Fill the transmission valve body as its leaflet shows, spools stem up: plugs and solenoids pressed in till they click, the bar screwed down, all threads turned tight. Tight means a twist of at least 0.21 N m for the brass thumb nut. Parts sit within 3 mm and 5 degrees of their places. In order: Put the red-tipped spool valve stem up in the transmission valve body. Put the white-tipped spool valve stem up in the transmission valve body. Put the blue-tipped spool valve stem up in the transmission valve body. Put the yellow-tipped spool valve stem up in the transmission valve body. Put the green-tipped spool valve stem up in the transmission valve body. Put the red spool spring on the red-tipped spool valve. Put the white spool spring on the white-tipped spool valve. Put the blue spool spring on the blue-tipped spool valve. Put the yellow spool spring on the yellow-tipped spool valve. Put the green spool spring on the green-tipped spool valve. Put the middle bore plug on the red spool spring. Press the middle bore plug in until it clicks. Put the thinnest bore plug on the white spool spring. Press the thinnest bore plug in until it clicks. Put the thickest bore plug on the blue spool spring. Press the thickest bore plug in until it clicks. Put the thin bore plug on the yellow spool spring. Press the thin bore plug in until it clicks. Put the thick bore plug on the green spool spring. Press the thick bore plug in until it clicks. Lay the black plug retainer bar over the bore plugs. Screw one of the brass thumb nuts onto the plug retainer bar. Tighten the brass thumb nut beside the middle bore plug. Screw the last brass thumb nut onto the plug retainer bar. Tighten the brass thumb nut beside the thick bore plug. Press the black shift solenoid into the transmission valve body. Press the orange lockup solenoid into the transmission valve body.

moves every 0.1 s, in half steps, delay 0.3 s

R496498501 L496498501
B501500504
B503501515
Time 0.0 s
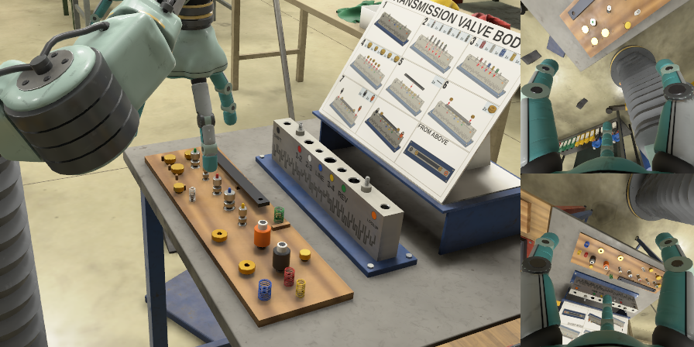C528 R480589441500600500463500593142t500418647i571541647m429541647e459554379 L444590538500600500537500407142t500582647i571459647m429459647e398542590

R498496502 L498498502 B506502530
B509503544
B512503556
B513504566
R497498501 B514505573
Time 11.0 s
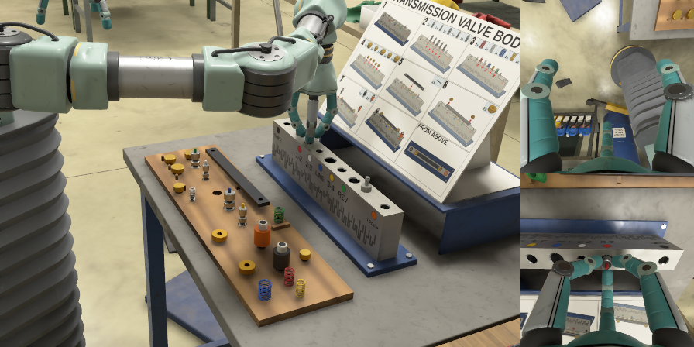C528 R529629534500600500508500600016t500483646i513508647m486508647e502579469 L408590587500600500579500439142t500582647i571459647m429459647e342542609

R490480498
R476466498500498500500i499500500m501499500
R442466495500488498500t500503499i495497498m505497498
R404480493500476498500t500499500i500499500m501500500
R374500490500468500500t500500501i501500500
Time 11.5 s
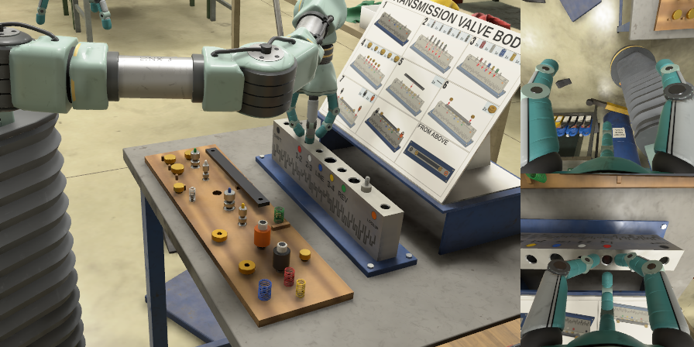C528 R529629534500600500508500600026t500479646i518510647m481511647e502579469 L408590587500600500579500439142t500582647i571459647m429459647e342542609

R362514490500462500500
R358524490500460502500
R358530490500458502500
R358536490500458502500
R364540491500462502500
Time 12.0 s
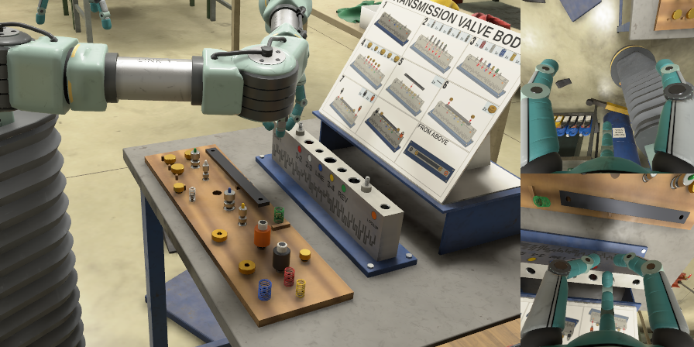C528 R511626533501600500493500600024t500479647i517510646m483510646e503579463 L408590587500600500579500439142t500582647i571459647m429459647e342542609

R386540492500470500500
R414534495500482502500
R448522496500490500500
hold
hold
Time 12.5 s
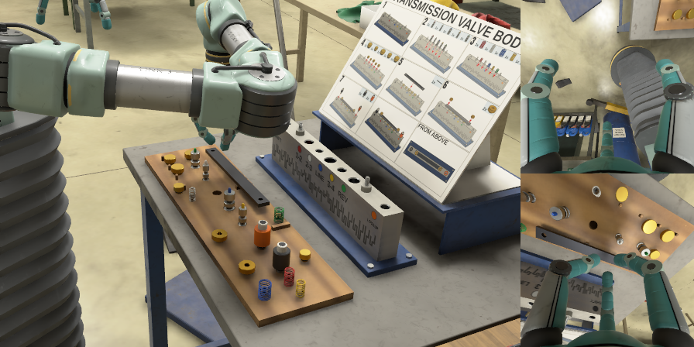C528 R484634531501600500466500594024t500479647i518510646m483510647e502585464 L408590587500600500579500439142t500582647i571459647m429459647e342542609

hold
hold
R499520504
R501542506t500505499i497499500m503498500
R501558506t500506499i492496500m504497500
R501554504t500505500i494497500m504497500
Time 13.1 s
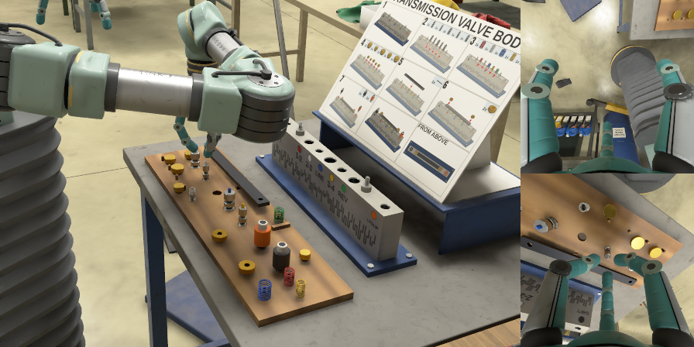C528 R478637531501600500462500592024t500479647i518510646m483510646e502588466 L408590587500600500579500439142t500582647i571459647m429459647e342542609

R500538502500500500500t500504500m504497500
Rt500504500i497498500m504497500
Rt500501499i498499499m502499499
Rt500504498i494496497m506497497
Rt500507496i489494494m510494494
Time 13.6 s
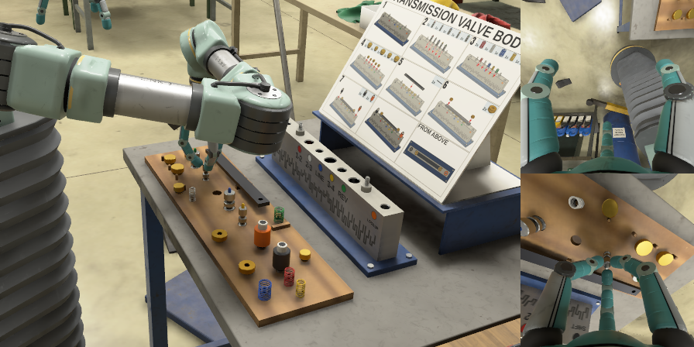C528 R478647532500600500462500592012t500486646i512507646m487507647e501593466 L408590587500600500579500439142t500582647i571459647m429459647e342542609

Rt500509496i488493493m512494493
R498484500i489494494
R498462498m511494494
R511440498500504500500m510494494
R531426495500508500500
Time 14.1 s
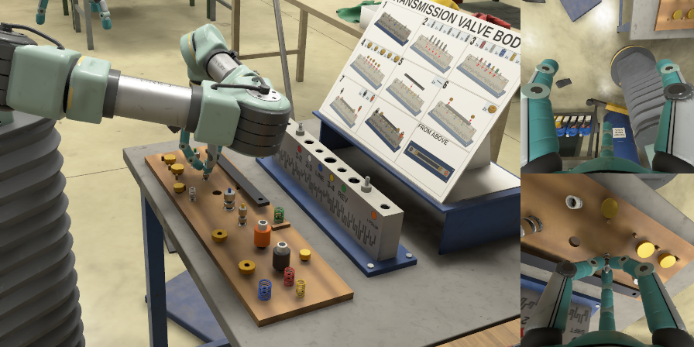C528 R478648532500600500462500592008t500488646i510505646m489506646e501594466 L408590587500600500579500439142t500582647i571459647m429459647e342542609

R562424490500516500500
R593426486500524500500
R614430482500532500500
R626436481500536500500
R631442480500538500500
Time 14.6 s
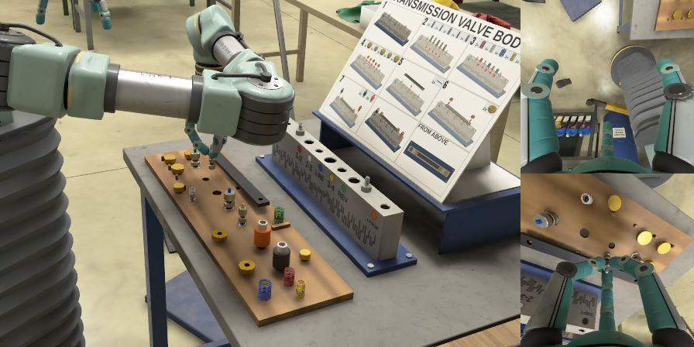C528 R483637532500600500465500594008t500488646i510506646m489506646e502588464 L408590587500600500579500439142t500582647i571459647m429459647e342542609

R635448481500538498500
R635454481500538498500
R635460479500536498500
R622474481500530498500
R598490485500522498500
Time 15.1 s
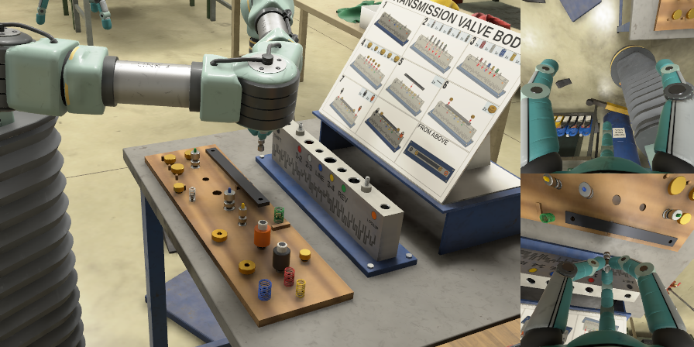C528 R508625528499600500489500599008t500488646i510506646m489506646e503579459 L408590587500600500579500439142t500582647i571459647m429459647e342542609

R564502490
R533504495
hold
hold
hold
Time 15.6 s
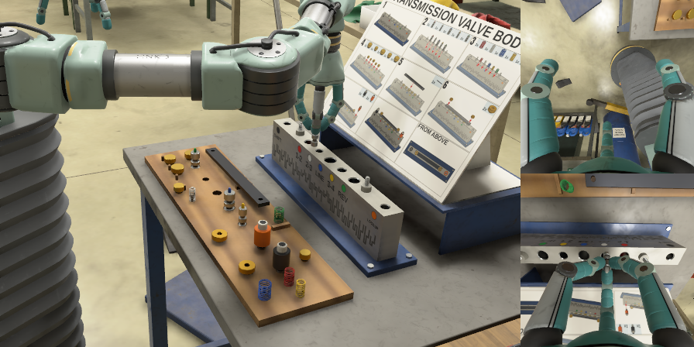C528 R532621524499600500509500600008t500488646i510506646m489506646e503574461 L408590587500600500579500439142t500582647i571459647m429459647e342542609

R494500499
R494506499
R494512499
R494518499
R496524499
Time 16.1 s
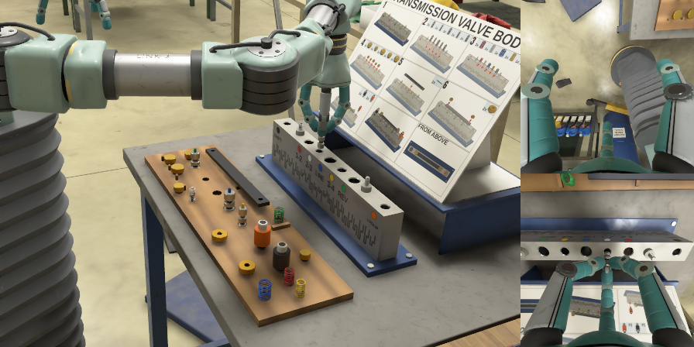C528 R534621524500600500509500600008t500488646i510506646m489506646e503574461 L408590587500600500579500439142t500582647i571459647m429459647e342542609

R496528499t500506497i492495495m507495496
R496528499t500502499i497498499m503498499
R496524499t500499500i501500500m499500500
R496516499t500498500i502501500m498501500
Rt500497500i503502500m497502500
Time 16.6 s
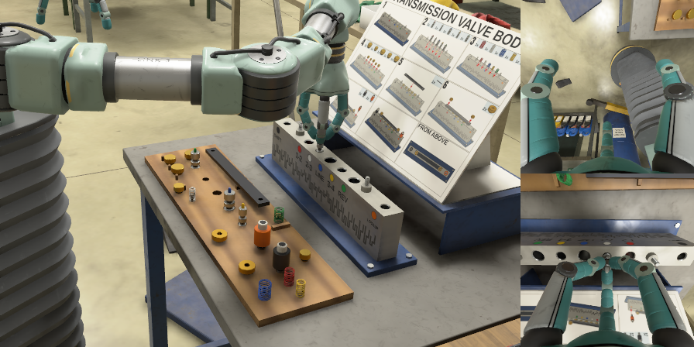C528 R534626524500600500509500600008t500488646i510506646m489506646e503577461 L408590587500600500579500439142t500582647i571459647m429459647e342542609

Rt500496500i503502500m497502500
Ri504503500
hold
Rt500498500i503502500m499501500
Rm499501500
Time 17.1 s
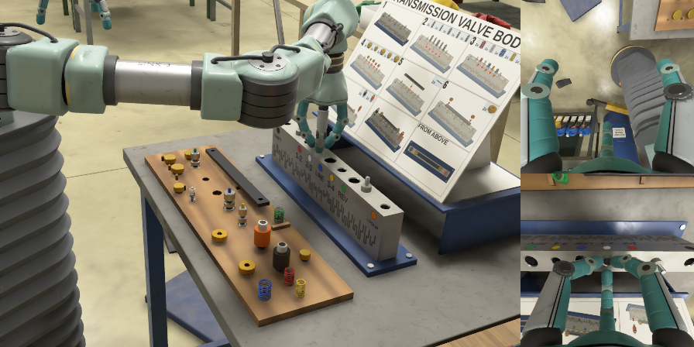C528 R533630524500600500509500600016t500484646i513507646m485508646e503579460 L408590587500600500579500439142t500582647i571459647m429459647e342542609

R494484497
R487468494t500497500i503501500m497502500
R462468482500494500500t500495500i505502500m495503500
R430480469500490500500
R404500454500484500500
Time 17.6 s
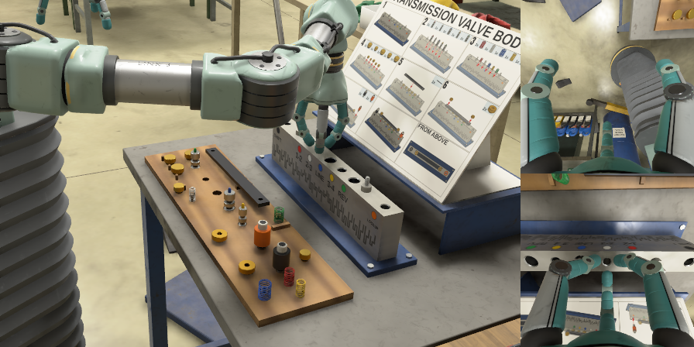C528 R533629524500600500509500600022t500481646i517510646m483509646e503579460 L408590587500600500579500439142t500582647i571459647m429459647e342542609

R389516446500480500500
R383526443500476500500
R379532443500476502500
R381536445498476502500
R385536445498478502500
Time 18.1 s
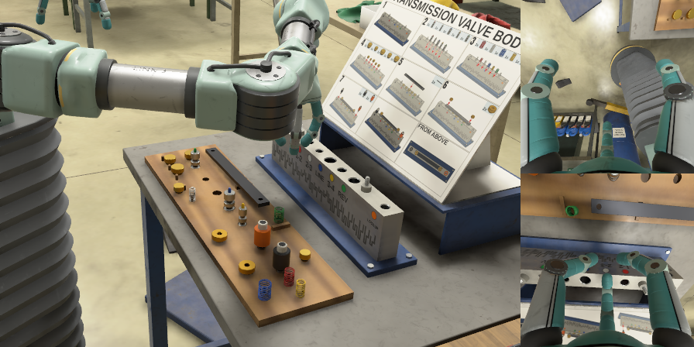C528 R518628517501600500500500600032t500476646i521512646m479512646e502579450 L408590587500600500579500439142t500582647i571459647m429459647e342542609

R400532454500482502500
R421526463500488502500
R449516476
R472506487
hold
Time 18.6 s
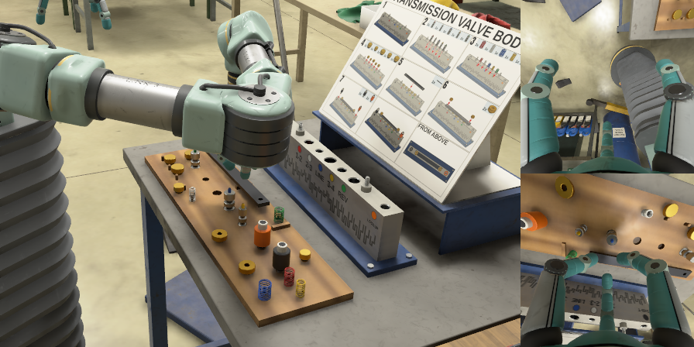C528 R496635506501600500485500599033t500476646i521512646m479512646e500583437 L408590587500600500579500439142t500582647i571459647m429459647e342542609

hold
hold
R498520502
R499542504t500503500i497499500m503498500
R499558506t500508500i493497500m507496500e501518508
R499556504t500503499i496498498m505498498e499520506
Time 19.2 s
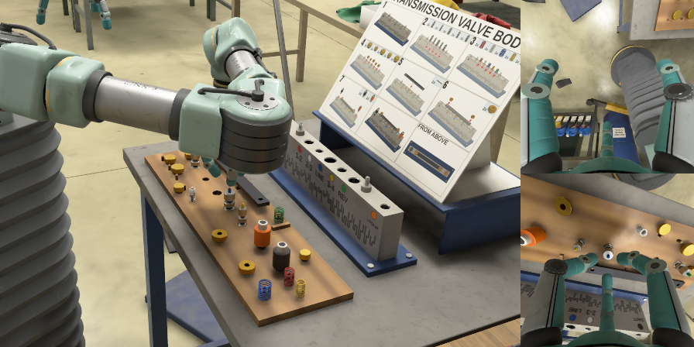C528 R491637504500600500483500599033t500476646i521512646m479512646e499584435 L408590587500600500579500439142t500582647i571459647m429459647e342542609

R498538502t500501500i498499500m502499500e499512504
Rt500503501i497498501m503498501
Rt500503501i498499501
Rt500504500i496498500m503498500
Rt500502498i497498498m504498497
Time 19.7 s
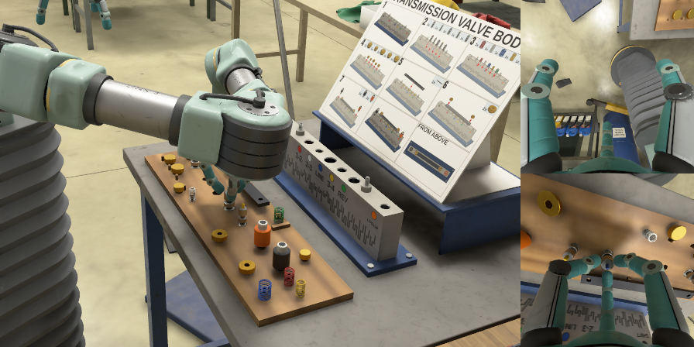C528 R491647505500600500483500599022t500480646i516510645m484509646e499587435 L408590587500600500579500439142t500582647i571459647m429459647e342542609

Rt500506497i492495496m508495495
R498486500t500509495i488493493m512493493
R498466500t500509496
R506444501
R519430505500504500500
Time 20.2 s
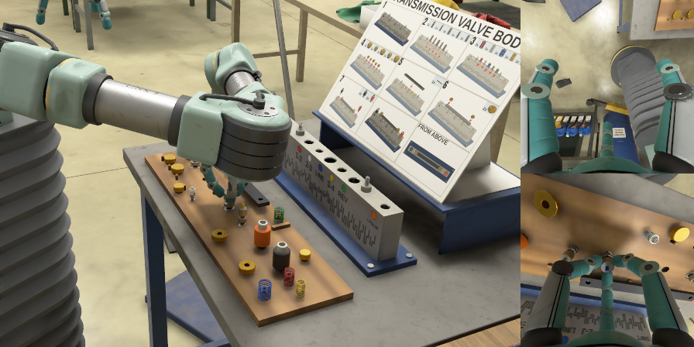C528 R491648505500600500483500599017t500483646i515509646m486508646e499587435 L408590587500600500579500439142t500582647i571459647m429459647e342542609

R545424511500508500500
R572424515500514500500i490493494
R594428521500518500500
R608434523500520500500
R614440524500520498500
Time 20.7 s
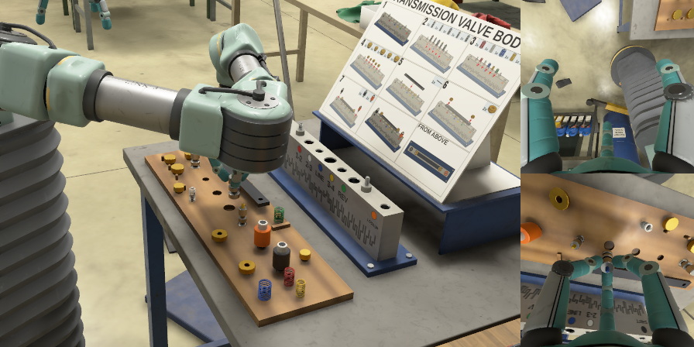C528 R494638505500600500485500599016t500484646i514508646m487507646e500584436 L408590587500600500579500439142t500582647i571459647m429459647e342542609

R616444524500522498500
R618450525500522498500
R618458525500520498500
R604472522500516498500
R582490517500512498500
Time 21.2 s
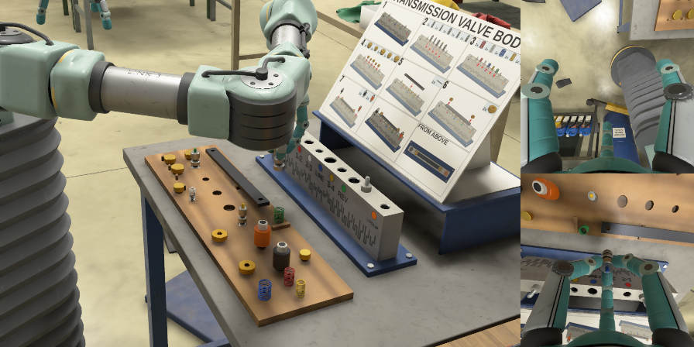C528 R516625510499600500498500600016t500484646i514508646m487507646e501578442 L408590587500600500579500439142t500582647i571459647m429459647e342542609

R553502510
hold
R508500501
hold
hold
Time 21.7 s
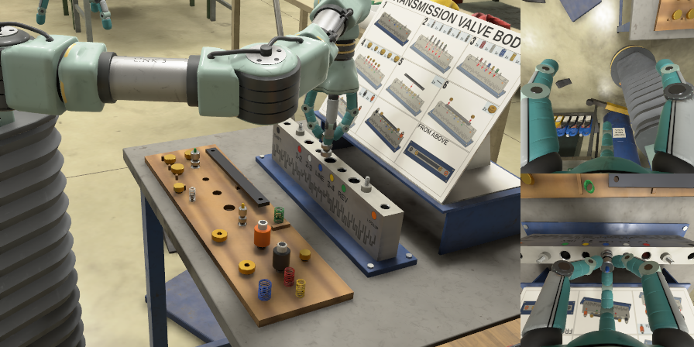C528 R537621514499600500509500600016t500484646i514508646m487507646e503574453 L408590587500600500579500439142t500582647i571459647m429459647e342542609

hold
R496500499
R494506499
R494512499
R496518499
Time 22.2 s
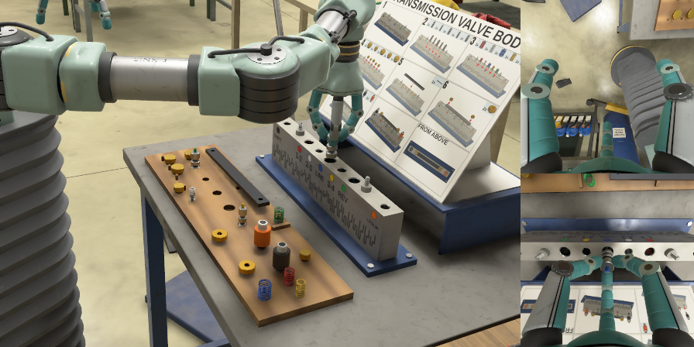C528 R538621514500600500510500600016t500484646i514508646m487507646e503574454 L408590587500600500579500439142t500582647i571459647m429459647e342542609

R496524499
R496530499t500506497i492495496m508495496
R496528499t500502499i497498499m503498499
R498524500t500499500i501500500m499500500
Rt500498500i502501500m498501500
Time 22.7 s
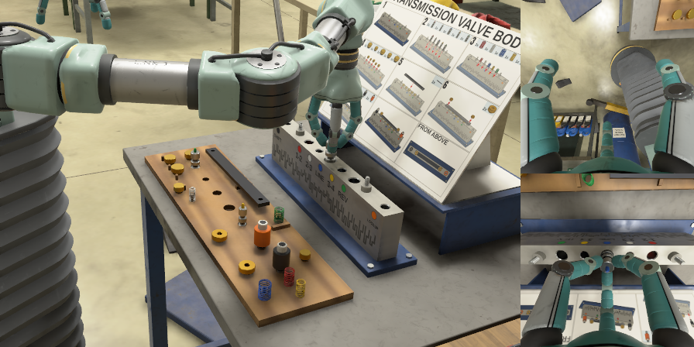C528 R538625514500600500510500600016t500484646i514508646m487507646e503576454 L408590587500600500579500439142t500582647i571459647m429459647e342542609

Rt500497500i503502500m497502500
R496500499t500496500i503502500m497502500
Ri503502500m496503500
Rt500497500
Ri502501500
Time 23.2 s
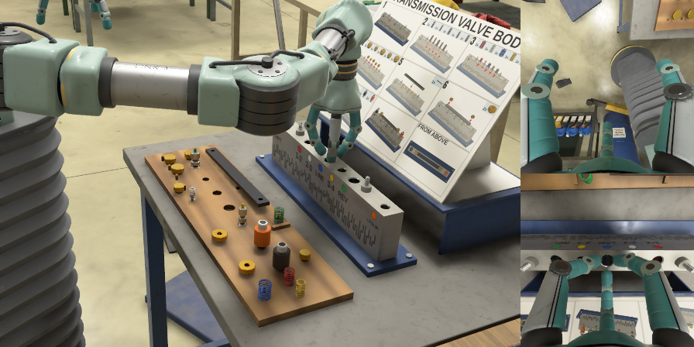C528 R538630514500600500510500600022t500480646i517510646m484509646e503579453 L408590587500600500579500439142t500582647i571459647m429459647e342542609

R494488497m498501500
R491472494
R472466483500498500500t500501500i498499500m502499500
R442476467500496500500t500504499i494496498m507496498
R415494450500494500500t500501500i499500500m501500500
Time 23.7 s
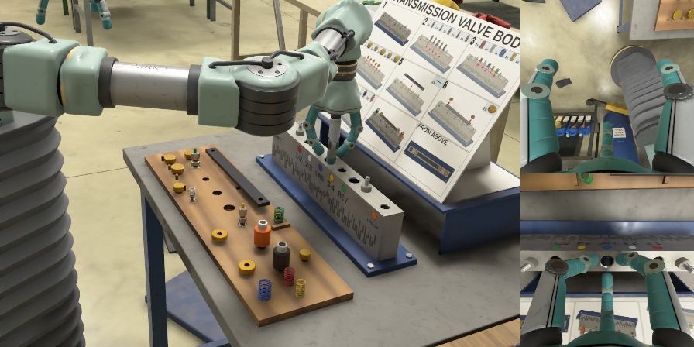C528 R538629514500600500510500600030t500477646i520511646m480511646e503579453 L408590587500600500579500439142t500582647i571459647m429459647e342542609

R396512439500492500500t500504499i495497498m505497498
R389522434500492500500t500499501i502501501m498501501
R387530432500492500500t500499501m498501501
R387534434500492502500
R389536434500490502500
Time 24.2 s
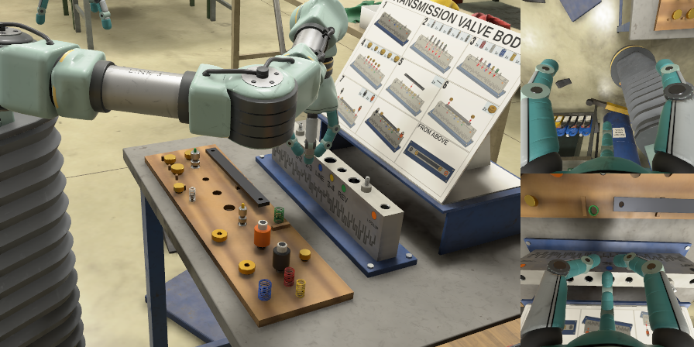C528 R524627506500600500506500600021t500480645i516509645m484509645e501578442 L408590587500600500579500439142t500582647i571459647m429459647e342542609

R400534442
R418528453500494502500
R442518467
R468508483
hold
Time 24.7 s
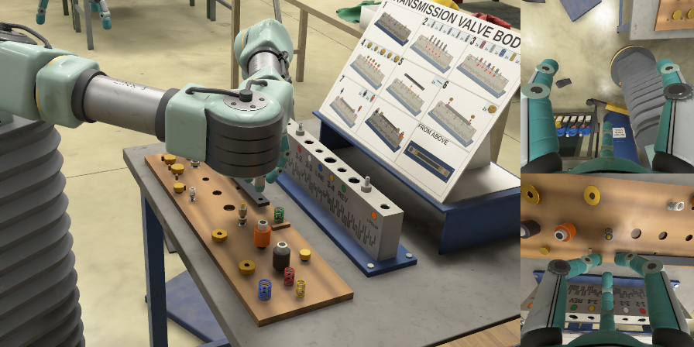C528 R503635494501600500500500600026t500479647i518510646m482510646e496580424 L408590587500600500579500439142t500582647i571459647m429459647e342542609

hold
hold
hold
R498520502
R497540504t500504500i497499500m503498500
R497556504t500508500i494497500m506496500
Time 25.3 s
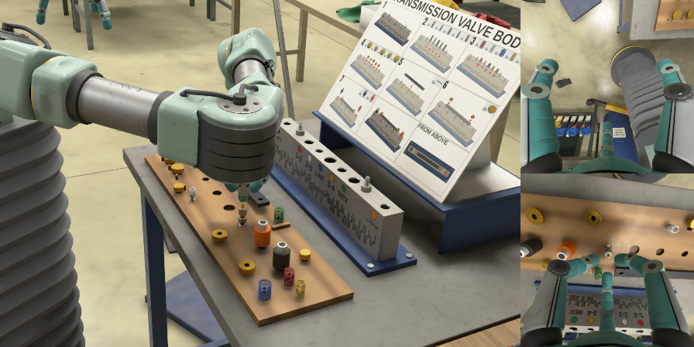C528 R498637491500600500499500600026t500479647i518510646m482510646e494580420 L408590587500600500579500439142t500582647i571459647m429459647e342542609

R497554504t500503498i496498498m504498498
R498538502t500502500i498499500m502499500
Rt500504501i497498501m503498501
R498504498500500498500t500503501i498499501m502499501
Rt500504500i496498500m503498500
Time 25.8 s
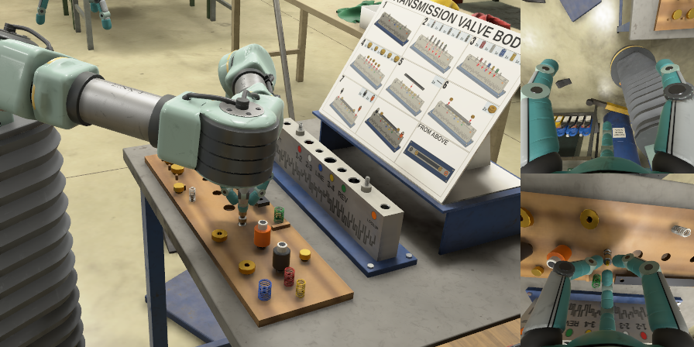C528 R498645491499600500499500600016t500484646i514508646m486508646e495582421 L408590587500600500579500439142t500582647i571459647m429459647e342542609

Rt500503498i496498498m504498498
Rt500506496i492495495m508495495
R498486500t500509495i488493493m512493493
R496466499
R504444503i490494494
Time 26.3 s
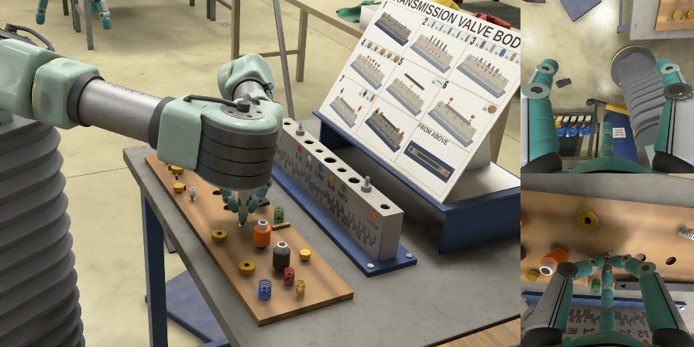C528 R498647491500600500499500600012t500487647i512507647m488507647e494583421 L408590587500600500579500439142t500582647i571459647m429459647e342542609

R517430507
R542426515500502500500
R569426523500506500500
R590430530500508500500e521482548
R602434534500508500500e523482560
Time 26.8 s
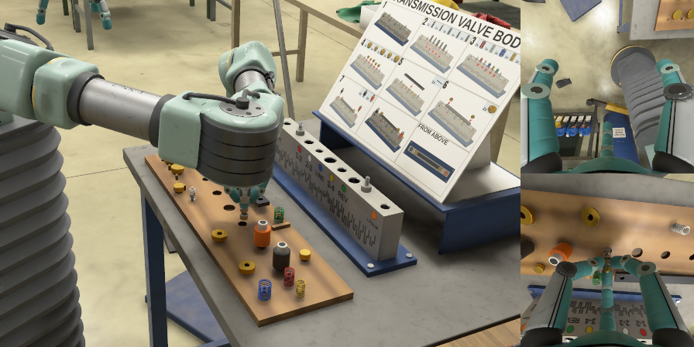C528 R499641491500600500499500600010t500487646i511507646m489506646e495581421 L408590587500600500579500439142t500582647i571459647m429459647e342542609

R608438535498508500500
R610442536498508498500
R612450536500508498500
R612458534500508498500
R601472530500506498500
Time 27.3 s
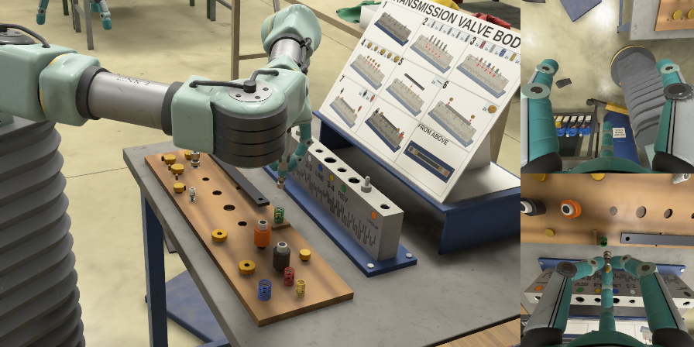C528 R517627497499600500504500600010t500487646i511507646m489506646e498578430 L408590587500600500579500439142t500582647i571459647m429459647e342542609

R579490525
R550502516
R523504508500502498500
hold
hold
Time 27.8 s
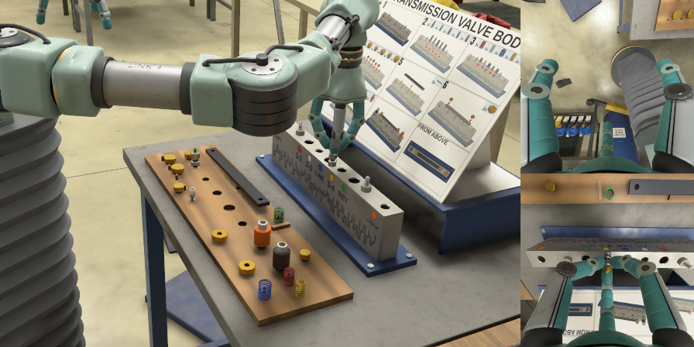C528 R539620504499600500509500600010t500487646i511507646m489506646e502574445 L408590587500600500579500439142t500582647i571459647m429459647e342542609

hold
hold
R498502500
R498508500
R498516500
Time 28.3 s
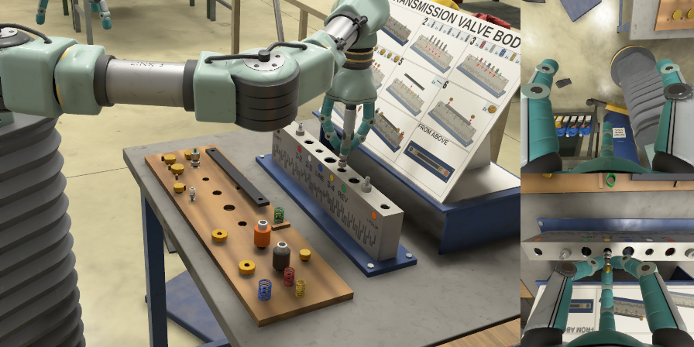C528 R542621505500600500510500600010t500487646i511507646m489506646e502574447 L408590587500600500579500439142t500582647i571459647m429459647e342542609

R496520499
R496524499
R496528497t500506497i492495495m508495495
R496528497t500502499i497498499m503498499
R498524500t500499500i501500500m499500500
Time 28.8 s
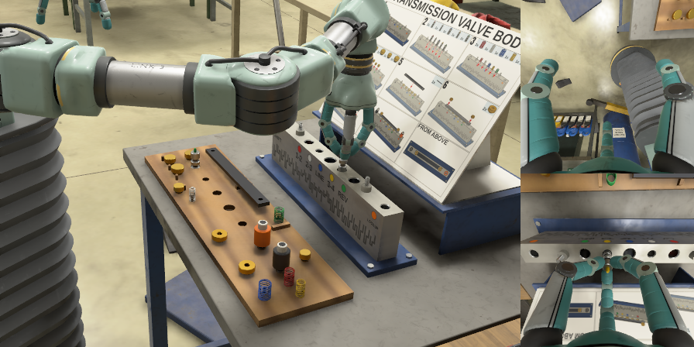C528 R543624505500600500510500600010t500487646i511507646m489506646e502576447 L408590587500600500579500439142t500582647i571459647m429459647e342542609

R498514500t500498500i502501500m498501500
Rt500497500i503502500m497502500
Rt500496500i503502500m496502500
Rt500496500i503502500m496502500
Rt500497500m497502500
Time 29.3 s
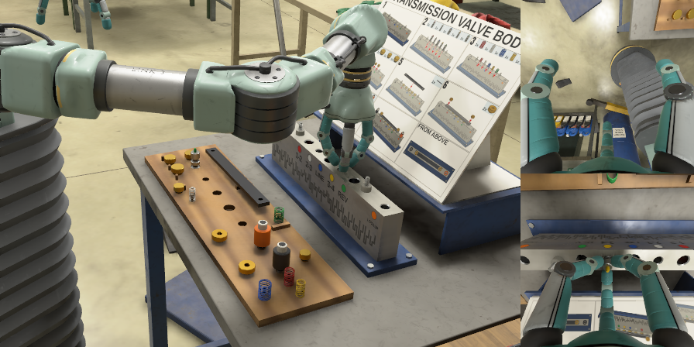C528 R543630505500600500510500600014t500485646i514507646m487507646e502579447 L408590587500600500579500439142t500582647i571459647m429459647e342542609

Rt500498500i502501500
hold
R492486501
R485472504t500498500i502501500m498501500
R463468516500496500500t500497500i503502500m497502500
R434474532500490500500
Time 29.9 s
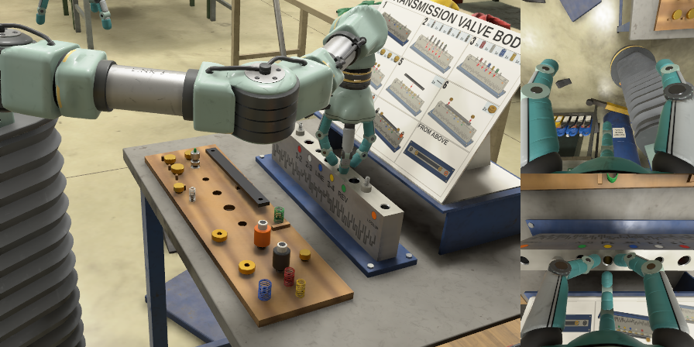C528 R543630505500600500510500600024t500480646i518510646m482510646e502579447 L408590587500600500579500439142t500582647i571459647m429459647e342542609

R407488550498482500500
R389498560500476500500
R381508562500474500500
R379512562500472500500
R379516562500472500500
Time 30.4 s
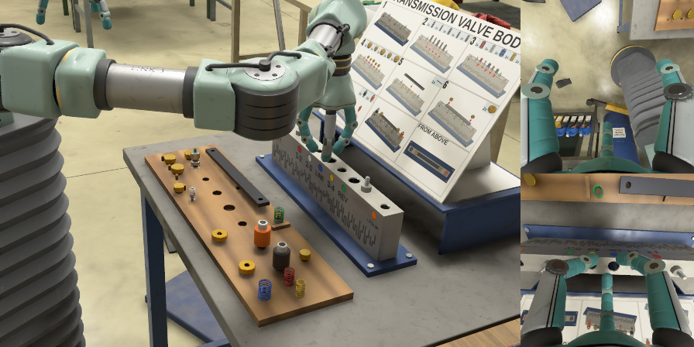C528 R532626510500600500503500600030t500477646i520512646m479512646e502578447 L408590587500600500579500439142t500582647i571459647m429459647e342542609

R379518562500472502500
R379520562500472502500
R379520562500472502500
R379520562500472500500
R379522562500472500500
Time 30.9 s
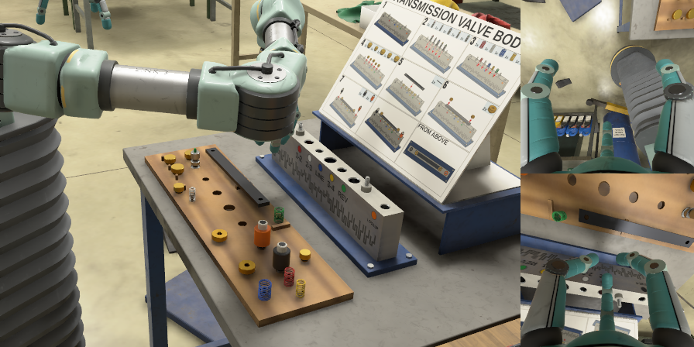C528 R508629524501600500484500599031t500477646i521512646m479512646e503581453 L408590587500600500579500439142t500582647i571459647m429459647e342542609

R381522562500472500500
R383522561500474502500
R397520553502480502500
R417516542
R445510526502494500500
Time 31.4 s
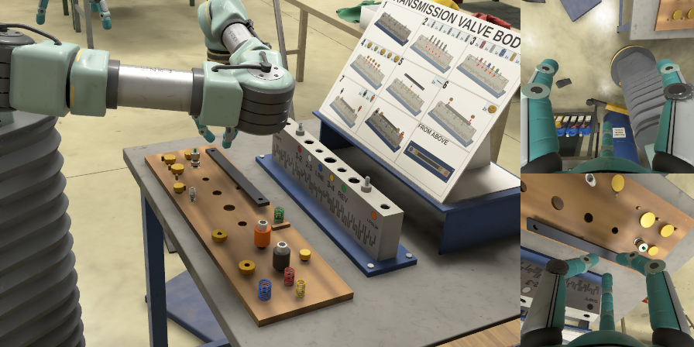C528 R484634537501600499465501593031t500477646i521512646m479512646e502586468 L408590587500600500579500439142t500582647i571459647m429459647e342542609

R470502513
hold
R496498499500500500500
hold
hold
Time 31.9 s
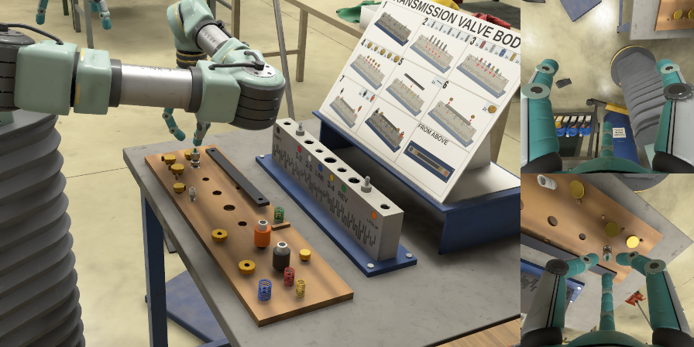C528 R471637544500600500458500591031t500477646i521512646m479512646e499590481 L408590587500600500579500439142t500582647i571459647m429459647e342542609

hold
R503518505
R507538507t500504500i497498500m503498500
R507554507t500508500i493496500m507496500
R502554502t500503499i496498498m505498498
R500538500t500502500i498499500m502499500
Rt500504501i497498501m503498501
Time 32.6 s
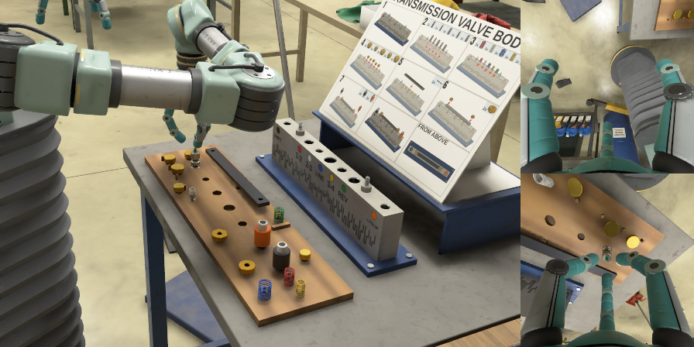C528 R471640545500600500458500591029t500478646i520511646m480511646e499591481 L408590587500600500579500439142t500582647i571459647m429459647e342542609

Rt500503501i498499501m502499501
Rt500503500i496498500m504498500
Rt500503498i496498498m503498498
Rt500506497i492496496m507496496
R498486500t500508496i490494494m510494494
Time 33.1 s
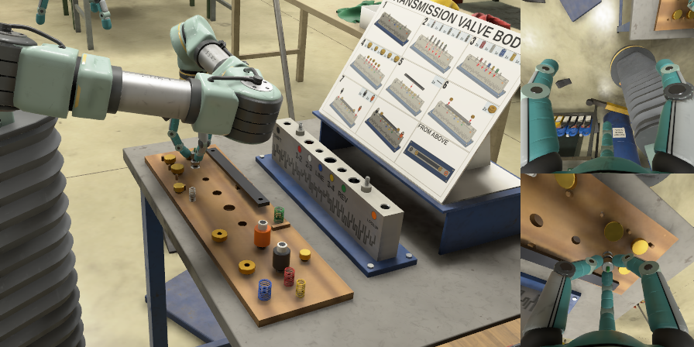C528 R472647545500600500458500591017t500484647i515509647m486508647e498596481 L408590587500600500579500439142t500582647i571459647m429459647e342542609

R498464500t500506497i492495496m507496496
R507440493500502500500i493495496
R525424480500504500500
R553422462500510500500t500506497i492495496m508496496
R577428445500516500500t500507497i491494495m509495496
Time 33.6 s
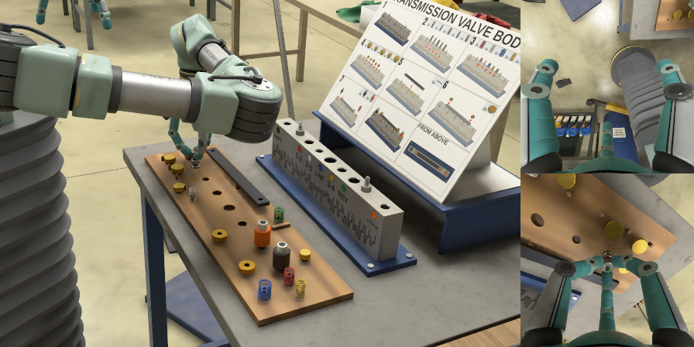C528 R472646546500600500458500591014t500485646i513508646m487507646e498595481 L408590587500600500579500439142t500582647i571459647m429459647e342542609

R597440434500522500500t500508496i490493494m510495495
R607448426500524500500t500509496i489493494
R611454424500526500500
R611460422500526500500
R613464425500526500500
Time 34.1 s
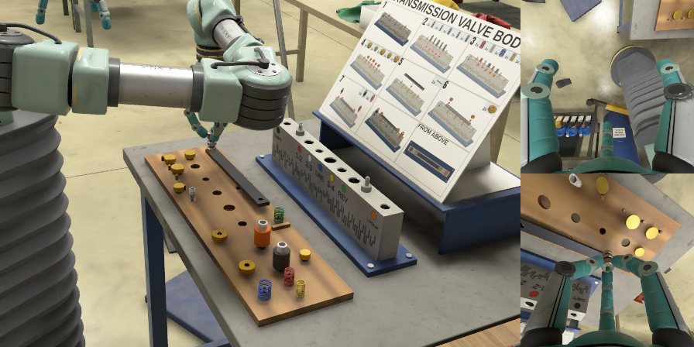C528 R483632538500600500465500594014t500485646i514508646m487507646e502585471 L408590587500600500579500439142t500582647i571459647m429459647e342542609

R613468423498526500500
R613468423498526498500
R613472423498526498500
R613474423500526498500
R613478423500526498500
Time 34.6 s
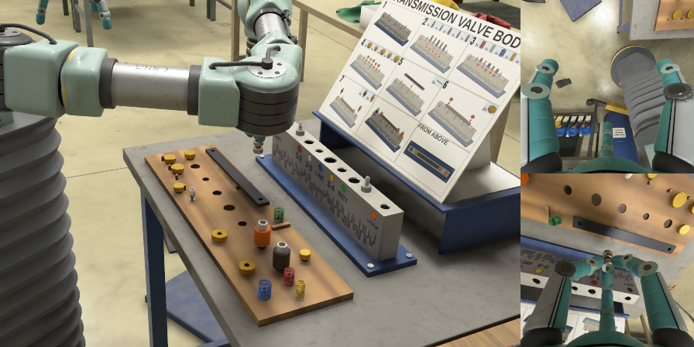C528 R507624522499600500482500598014t500486646i513508646m487508646e503579453 L408590587500600500579500439142t500582647i571459647m429459647e342542609

R614482421500524498500
R611486422500522498500
R600494429500518498500
R580504444498512498500
R553510462498508500500
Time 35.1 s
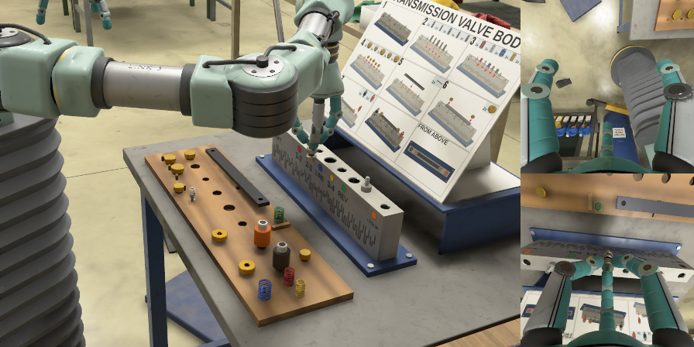C528 R531620506500600500501500600014t500486646i513508646m487508646e502575443 L408590587500600500579500439142t500582647i571459647m429459647e342542609

hold
hold
R498496498500500498500
R496496499
hold
